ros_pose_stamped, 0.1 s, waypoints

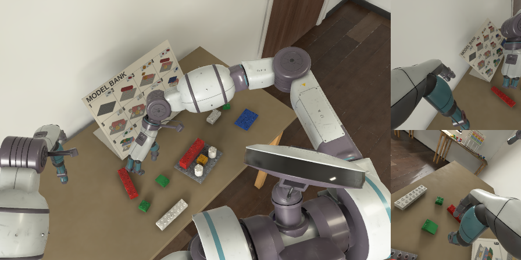R 539 318 91, -1 -2 -100, -53 85 -1, 47, tips 21 23 153, 30 90 155, 6 91 154. L 498 552 332, 0 1 -100, -100 0 0, 119, tips 22 14 152, 30 -130 154, 6 -130 154. Base. Camera -93 308 1240, 53 -15 -84, -28 -96 0
right_pose: {position: {x: 0.5394, y: 0.3176, z: 0.0907}, orientation: {x: 0.275, y: -0.962, z: 0.007, w: 0.009}}
right_gripper: {position: 0.0469}
right_thumb: {thumb_x: 0.0212, thumb_y: 0.0235, thumb_z: 0.1532}
right_index: {index_x: 0.0296, index_y: 0.0905, index_z: 0.1545}
right_middle: {middle_x: 0.0060, middle_y: 0.0911, middle_z: 0.1543}
left_pose: {position: {x: 0.4979, y: 0.5518, z: 0.3323}, orientation: {x: -0.707, y: 0.707, z: 0.003, w: 0.002}}
left_gripper: {position: 0.1190}
left_thumb: {thumb_x: 0.0215, thumb_y: 0.0135, thumb_z: 0.1519}
left_index: {index_x: 0.0299, index_y: -0.1297, index_z: 0.1536}
left_middle: {middle_x: 0.0058, middle_y: -0.1302, middle_z: 0.1545}
base: {forward: 0.0000, left: 0.0000, turn_left: 0.000}

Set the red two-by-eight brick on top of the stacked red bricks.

right_pose: {position: {x: 0.5351, y: 0.3906, z: 0.0679}, orientation: {x: 0.146, y: -0.989, z: -0.002, w: 0.004}}
right_gripper: {position: 0.0433}
right_thumb: {thumb_x: 0.0211, thumb_y: 0.0262, thumb_z: 0.1532}
right_index: {index_x: 0.0296, index_y: 0.0879, index_z: 0.1545}
right_middle: {middle_x: 0.0060, middle_y: 0.0906, middle_z: 0.1543}
left_pose: {position: {x: 0.4977, y: 0.5519, z: 0.3321}, orientation: {x: -0.707, y: 0.707, z: 0.000, w: 0.000}}
